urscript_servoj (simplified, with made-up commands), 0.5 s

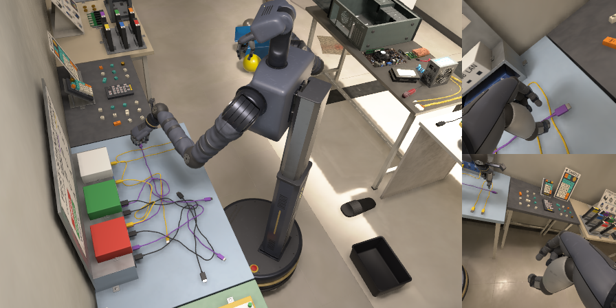R joints -16 50 40 121 84 -90 -12, 367 -398 294, -9 18 -98, 90 43 0, 16, tips 15 25 125, 15 69 126, 7 43 74, -10 40 66, -22 39 60. L joints 27 8 -32 76 -15 -85 79, 600 185 55, 5 -4 -100, -64 -77 0, 16, tips 15 -25 125, 15 -69 126, 6 -43 74, -10 -41 66, -21 -39 59. Torso joints 821. Base. Camera -358 1142 1423, 30 -60 -74, -87 -49 5
right: servoj([-0.2797, 0.8755, 0.6931, 2.1122, 1.4670, -1.5769, -0.2119])
right: rq_move(212)
right: set_thumb([0.015, 0.025, 0.125])
right: set_index([0.015, 0.069, 0.126])
right: set_middle([0.007, 0.043, 0.074])
right: set_ring([-0.010, 0.040, 0.066])
right: set_little([-0.022, 0.039, 0.060])
left: servoj([0.4742, 0.1461, -0.5548, 1.3242, -0.2619, -1.4757, 1.3839])
left: rq_move(213)
left: set_thumb([0.015, -0.025, 0.125])
left: set_index([0.015, -0.069, 0.126])
left: set_middle([0.006, -0.043, 0.074])
left: set_ring([-0.010, -0.041, 0.066])
left: set_little([-0.021, -0.039, 0.059])
set_torso([0.821])
set_base([0.000, 0.000, 0.0000])

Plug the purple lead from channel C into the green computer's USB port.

right: servoj([-0.2789, 0.8766, 0.6929, 2.1119, 1.4681, -1.5776, -0.2107])
right: rq_move(214)
right: set_thumb([0.015, 0.025, 0.124])
right: set_little([-0.021, 0.039, 0.059])
left: servoj([0.4697, 0.1471, -0.5606, 1.2888, -0.2587, -1.4322, 1.3999])
left: rq_move(212)
left: set_index([0.015, -0.069, 0.125])
left: set_little([-0.021, -0.040, 0.058])
set_base([0.000, 0.000, 0.0002])
